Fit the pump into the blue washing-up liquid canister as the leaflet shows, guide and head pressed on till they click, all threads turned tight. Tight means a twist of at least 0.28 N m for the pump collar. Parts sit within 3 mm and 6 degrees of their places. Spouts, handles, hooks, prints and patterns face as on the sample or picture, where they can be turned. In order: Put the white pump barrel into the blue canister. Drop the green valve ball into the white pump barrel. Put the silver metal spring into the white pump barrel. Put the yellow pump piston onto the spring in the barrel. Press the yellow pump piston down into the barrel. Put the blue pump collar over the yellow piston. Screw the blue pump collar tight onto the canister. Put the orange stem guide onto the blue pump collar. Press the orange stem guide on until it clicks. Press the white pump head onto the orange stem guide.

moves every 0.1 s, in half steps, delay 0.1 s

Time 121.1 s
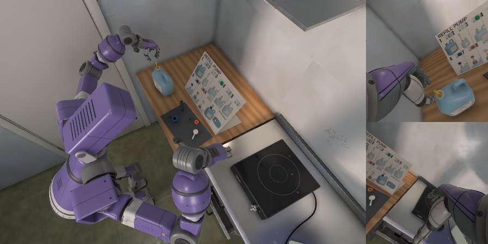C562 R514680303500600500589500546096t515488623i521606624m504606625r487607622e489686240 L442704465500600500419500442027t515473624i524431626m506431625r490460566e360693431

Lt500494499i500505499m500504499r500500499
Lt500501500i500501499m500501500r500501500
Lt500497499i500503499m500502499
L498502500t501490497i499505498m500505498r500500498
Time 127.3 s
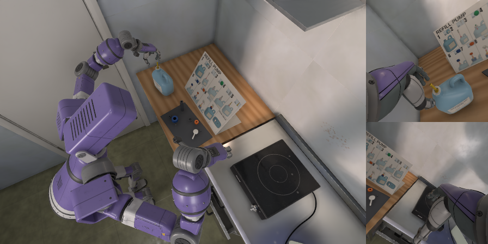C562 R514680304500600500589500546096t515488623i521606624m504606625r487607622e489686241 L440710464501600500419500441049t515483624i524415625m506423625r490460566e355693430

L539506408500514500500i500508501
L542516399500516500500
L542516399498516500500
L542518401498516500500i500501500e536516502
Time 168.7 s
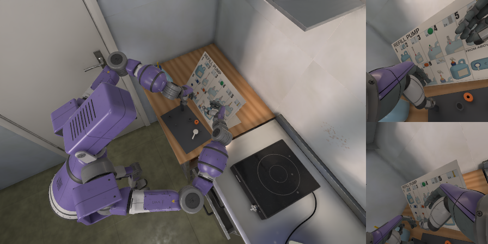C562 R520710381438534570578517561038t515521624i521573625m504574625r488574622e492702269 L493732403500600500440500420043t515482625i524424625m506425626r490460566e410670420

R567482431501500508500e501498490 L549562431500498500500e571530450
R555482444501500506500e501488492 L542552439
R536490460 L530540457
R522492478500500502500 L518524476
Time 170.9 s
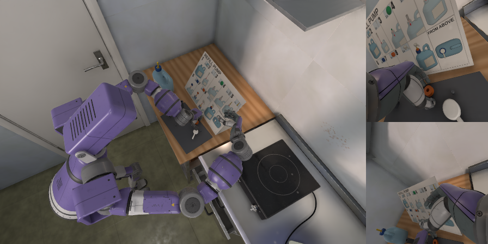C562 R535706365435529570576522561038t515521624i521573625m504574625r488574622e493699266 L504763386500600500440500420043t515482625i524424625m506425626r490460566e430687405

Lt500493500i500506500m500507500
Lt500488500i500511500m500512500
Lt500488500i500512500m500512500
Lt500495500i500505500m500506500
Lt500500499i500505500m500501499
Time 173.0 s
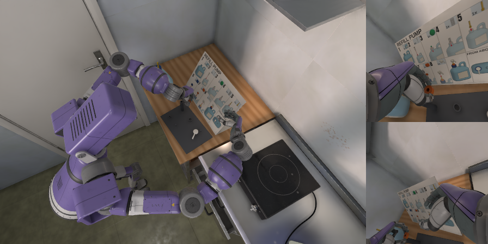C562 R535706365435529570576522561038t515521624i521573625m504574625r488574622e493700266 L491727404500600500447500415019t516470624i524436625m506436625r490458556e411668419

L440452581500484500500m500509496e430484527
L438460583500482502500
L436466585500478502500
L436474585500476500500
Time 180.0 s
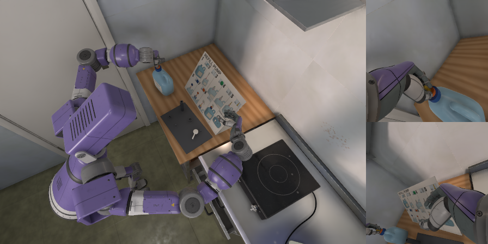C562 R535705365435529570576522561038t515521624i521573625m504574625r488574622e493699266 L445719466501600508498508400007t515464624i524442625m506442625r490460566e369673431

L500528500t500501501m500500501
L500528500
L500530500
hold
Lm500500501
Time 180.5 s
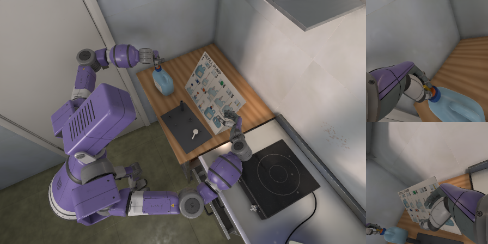C562 R534705365435529570576522561038t515521624i521573625m504574625r488574622e493699266 L445720466501600509498509400006t515463624i523442625m506442625r490460566e369674431

Lt501502500
Lt501503501i500501501
Lt501506501i501498501m500497502
L500518500t501513501i501490501m500489502
L500504500t501520500i501482500m500481501
L500492502t501523499i502477500m500474500
L498480502498500500500t500511499i500480499m500477499
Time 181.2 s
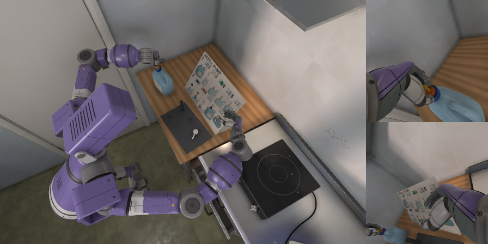C562 R535706365435529570576522561038t515521624i521573625m504574625r488574622e493700266 L445720465500600508498508400024t515475625i524436625m506436625r490460566e369674431

L500462498t499502500i499494500m500494500
L501452494500502500500i499502500m500504500
L516454476500510500500m500507500e506476495
L530464455498518500500t500499500i500503500m500504500
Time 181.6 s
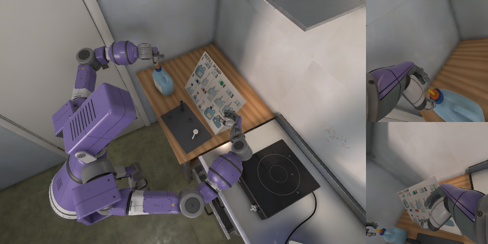C562 R535705365435529570576522561038t515521624i521573625m504574625r488574622e493699266 L446712465500600507496507400049t515485624i524421625m506420625r490460566e369672431

L545480427498528502500
L555496410498534502500
L558506404496538502500
L560506399496540500500e532488497
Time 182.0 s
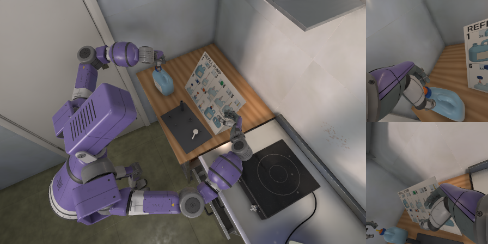C562 R535705365435529570576522561038t515521624i521573625m504574625r488574622e493700266 L455709449501600506476506403046t515484624i524423625m506422625r490460566e372668430

L560506399496540500500e538484494
L558506404496538500500e543482492
L560508401496538502500e551484489
L560506401496538502500
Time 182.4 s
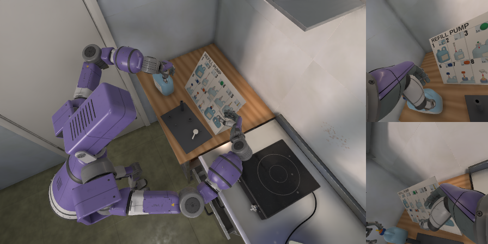C562 R535706365435529570576522561038t515521624i521573625m504574625r488574622e493699266 L467710429501600503450503413046t515484624i524423625m506422625r490460566e380666429

L558508402496538500500
L557512406498536500500
L555520408498534500500e556494482
L553528412498534500500e558498480
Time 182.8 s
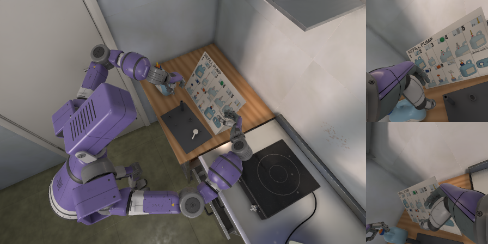C562 R535705365435529570576522561038t515521624i521573625m504574625r488574622e493700266 L478711411500600502431502427046t515484624i524423625m506422625r490460566e392664426

L552538414496532500500e558508480
L550548416498530500500e560514478
L546558421498526500500e558522478
L544566423498526500500e560530476
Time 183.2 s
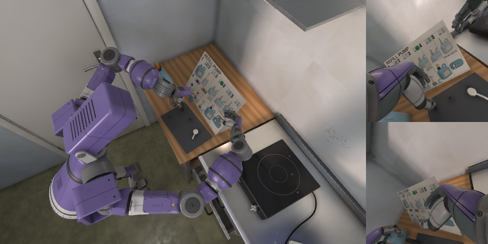C562 R535706365435529570576522561038t515521624i521573625m504574625r488574622e493700266 L490720391500600501415500447046t515484624i524423625m506422625r490460566e404665421

L541574429498524500500e558534474
L539580432500522498500e557534470
L536574438500518498500e551536473
L531564447500516498500
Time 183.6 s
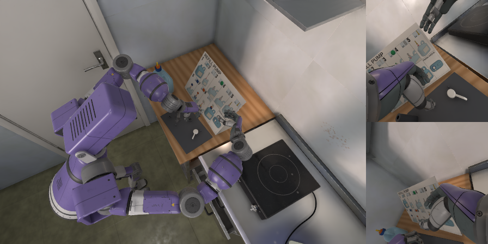C562 R535706365435529570576522561038t515521624i521573625m504574625r488574622e493699266 L498735376500600500408500461046t515484624i524423625m506422625r490460566e417671416

L520544464500512498500
L512528479500508498500
L505514489
hold
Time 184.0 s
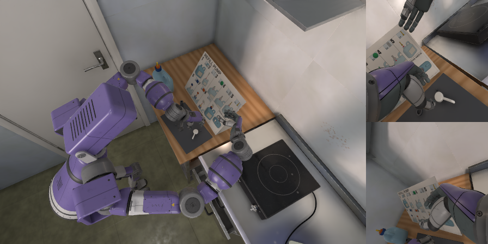C562 R535706365435529570576522561038t515521624i521573625m504574625r488574622e493700266 L502744369500600500405500468046t515484624i524423625m506422625r490460566e423677411

hold
hold
L500508500
L500518500
L500534500
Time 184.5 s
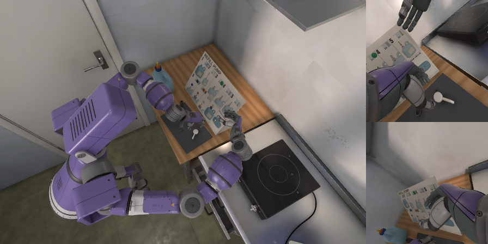C562 R535706365435529570576522561038t515521624i521573625m504574625r488574622e493700266 L502745369500600500405500468046t515484624i524423625m506422625r490460566e424678411

L500546500
L500552500e509524493
L500550500
L500540500500500500500
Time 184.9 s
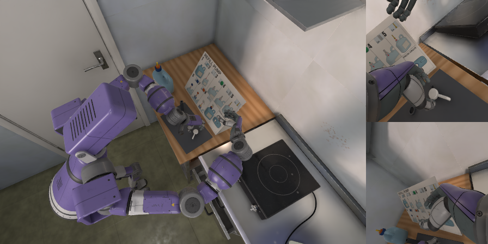C562 R535706365435529570576522561038t515521624i521573625m504574625r488574622e493699266 L502754369500600500405500468046t515484624i524423625m506422625r490460566e425682411

L500534500
L500520500
L500514500
hold
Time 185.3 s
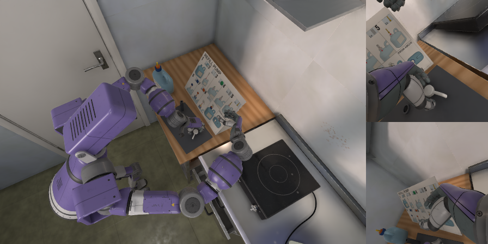C562 R535706365435529570576522561038t515521624i521573625m504574625r488574622e493699266 L502760369500600500405500468046t515484624i524423625m506422625r490460566e426686410

hold
L500500500
hold
Lt500498500i500502500m500503500
Lt500492500i500508500m500508500
Lt500489500i500512500m500512500
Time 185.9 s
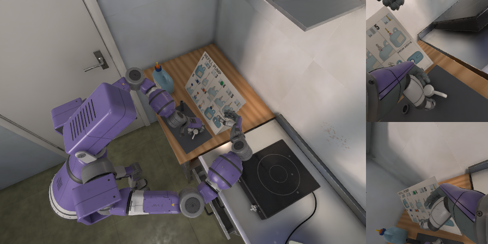C562 R535706365435529570576522561038t515521624i521573625m504574625r488574622e493699266 L502761369500600500405500468044t515483624i524424625m506424625r490460566e426687410

Lt500489500i500512500m500512500
Lt500497500i500501500m500502500
Lt502484495i499507498m500506497r500500498
Lt503469488i498514495m500513494r500500497
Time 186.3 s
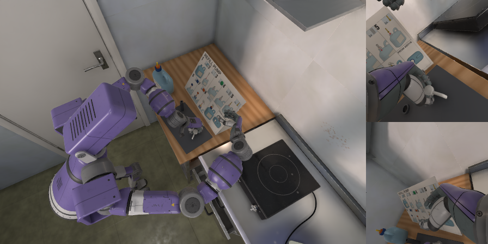C562 R535706365435529570576522561038t515521624i521573625m504574625r488574622e493699266 L502761369500600500405500468026t515474625i524433625m506433626r490460566e426687410

Lt504462482i497520492m499519491r500500497
L500498500t504465483r500500497
L500488500t504464483i497522492m499521490r500500497
L500474500m500521491r500500497
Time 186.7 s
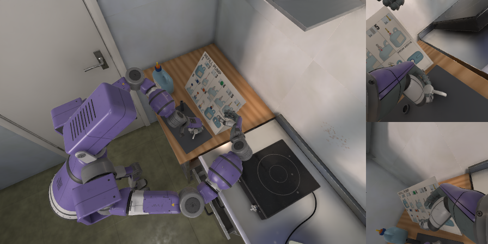C562 R535706365435529570576522561038t515521624i521573625m504574625r488574622e493699266 L502761369500600500405500468021t515470623i524434625m505434625r490460562e426687410

L500452500t504465484m500520491r500500497
L498432504t503466485i496519493m500518492r500499497e491456507
L492422517500502500500t503468487i496517494m501516493r500499497e478448516
L481420530500504500500t503471488i497516495m501515494
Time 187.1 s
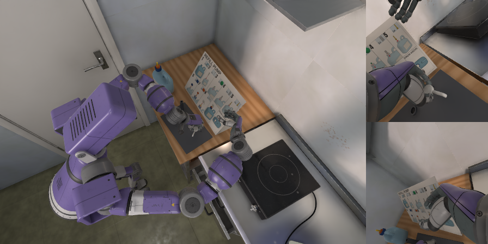C562 R535706365435529570576522561038t515521624i521573625m504574625r488574622e493699266 L502750370500600500405500468020t515470624i524435625m504436625r490459558e424682411

L469428549500508502500t502472489m501514494r500499498
L461434566500510502500t502474490i497515495m500514494
L454440579500510500500t502475491i497515495m500513495r500498499e416472547
L452444581500510500500t502476491i497514495e410474543
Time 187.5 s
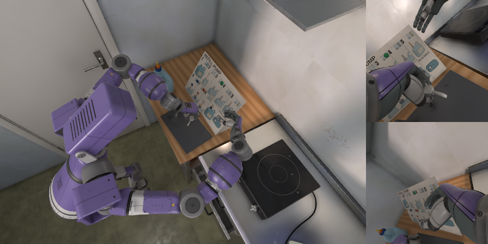C562 R535706365435529570576522561038t515521624i521573625m504574625r488574622e493700266 L495735381500600500404500474021t515471624i524435625m506435625r490458556e414673418

L451448587500512500500m500512495e406484540
L451452587500512502500e409494533
L447458590500512502500t502474490i498515495m500513494e410498527
L447460588500514500500e414502521
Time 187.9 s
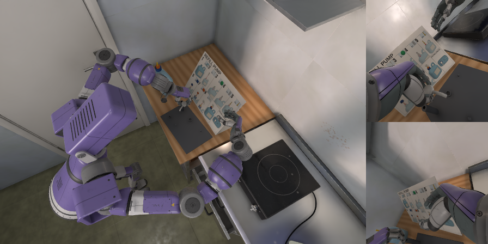C562 R535706365435529570576522561038t515521624i521573625m504574625r488574622e493700266 L485725399500600500402500482021t515471624i524435625m505435625r490457556e395670427

L445466592500514500500t502473490m500514494e415508517
L445470592500514502500
L446472596500514502500
L444472596500514500500
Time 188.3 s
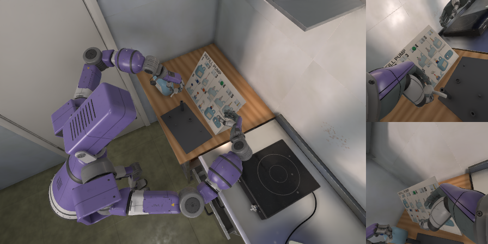C562 R535706365435529570576522561038t515521624i521573625m504574625r488574622e493699266 L474718417500600500400500492021t515471624i524435625m505435625r490457556e378671430

L444476596500514500500
L444476596500514502500
L445476594500514502500e468502497
L443476594502514502500
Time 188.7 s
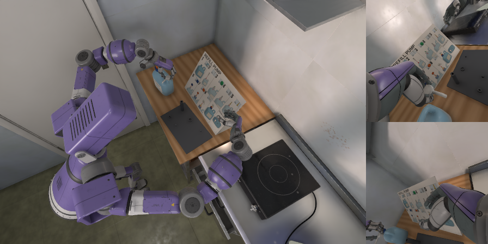C562 R535706365435529570576522561038t515521624i521573625m504574625r488574622e493699266 L464713435500600499400500500021t515471624i524435625m505435625r490457556e366675431

L442474596502516500500
L443476594500516500500
L450478586500512500500
L459482571502510502500
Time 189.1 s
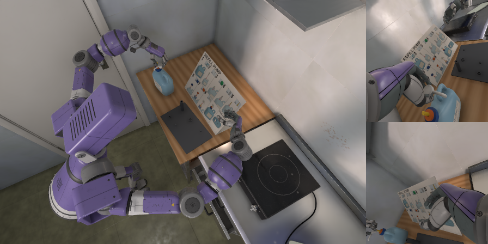C562 R535706365435529570576522561038t515521624i521573625m504574625r488574622e493699266 L450707457500600499401500512021t515471624i524435625m505435625r490457556e363675431

L471486549502508502500
L481492532
L491496515
hold
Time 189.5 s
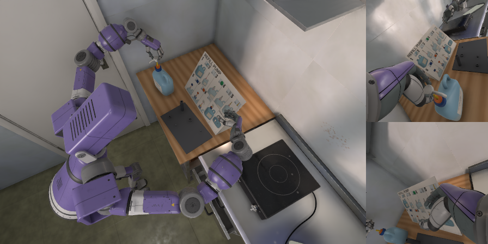C562 R535706365435529570576522561038t515521624i521573625m504574625r488574622e493699266 L445705466500600500401500516021t515471624i524435625m505435625r490457556e365675431

hold
L502504500
L500508502
L500514502500502498500
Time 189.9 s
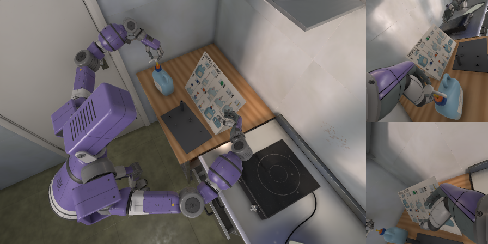C562 R535706365435529570576522561038t515521624i521573625m504574625r488574622e493699266 L445705466500600500401500516021t515471624i524435625m505435625r490457556e365675431

L500518502
L500520500
L500522500
L500520500
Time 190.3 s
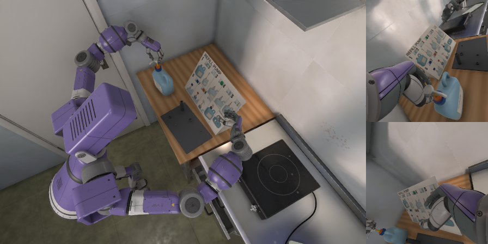C562 R535706365435529570576522561038t515521624i521573625m504574625r488574622e493699266 L445709467501600500401501517021t515471624i524435625m505435625r490457556e364676431

L500520500t501473490i497516495
L500524500
L498528502e494502499
L498528502e494500499
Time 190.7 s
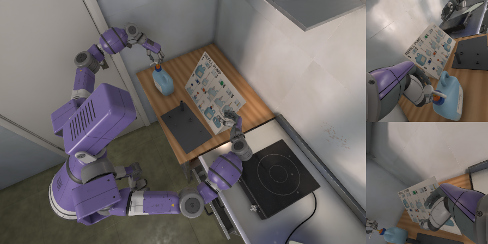C562 R535705365435529570576522561038t515521624i521573625m504574625r488574622e493699266 L445711466502600500401502517021t514471624i524435625m505435625r490457556e364677431

L498530504
L498532504t504471489i498514495
hold
hold
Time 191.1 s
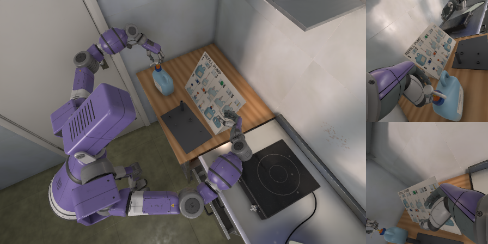C562 R534705365435529570576522561038t515521624i521573625m504574625r488574622e493699266 L445712466502600500401502517021t514472624i524436625m505436624r490457556e363677431

Lt505469488i497514495
Lt505468487i497515495m500514494
hold
Lt505467486
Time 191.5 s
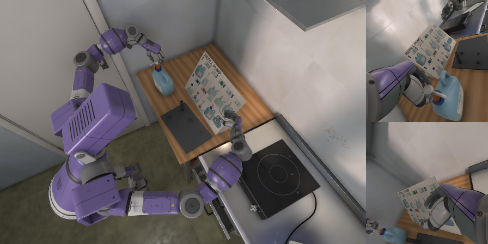C562 R534705365435529570576522561038t515521624i521573625m504574625r488574622e493699266 L445712466502600500401502517021t514472624i524436625m505436624r490457556e363677431

L498532504
L498534504t505466486i498516494m501515494
L496530502
L498532502
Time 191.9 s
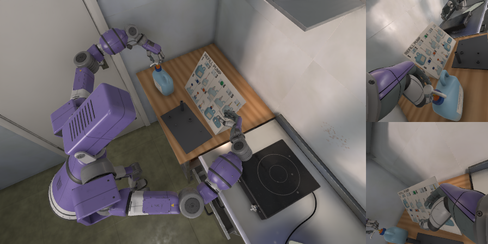C562 R534705365435529570576522561038t515521624i521573625m504574625r488574622e493699266 L445713466502600500401502517021t515471623i525436625m505436624r490457556e363677431

hold
L498532502
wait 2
L496528502t502482495i498508498m500508498
L498522502t501500500i500501500m500501500
L498516502t500501500i500499500m500499500
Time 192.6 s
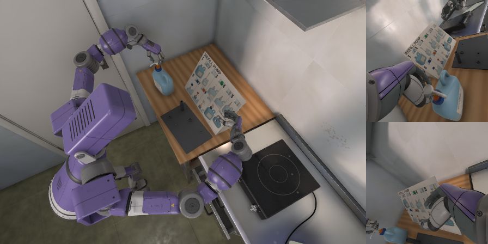C562 R534705365435529570576522561038t515521624i521573625m504574625r488574622e493699266 L445713466502600500401502517021t515472624i525436624m506436624r490457556e363677431

L498510502t500501500i500499500m500499500
L498494500t500501500i500497500m500498500
L498486498t500503500i500497500m500497500
L500486500t500509500i500491500m500491500r500502504
